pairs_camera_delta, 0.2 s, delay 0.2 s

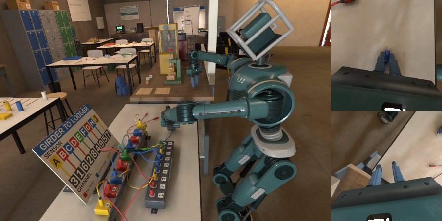R 209 -181 1425, 14 92 36, -73 34 -59, 29. L 44 115 1296, 15 44 88, 98 1 -18, 13. Base. Camera 672, -6 -90 -42

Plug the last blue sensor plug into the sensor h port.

R: position x=+0 y=+0 z=+0 | L: position x=-1 y=-9 z=-10 rotation rx=-0.1 ry=+0.0 rz=+0.0 grip=-13 | base forward=+0 left=+0 turn_left=+0.0
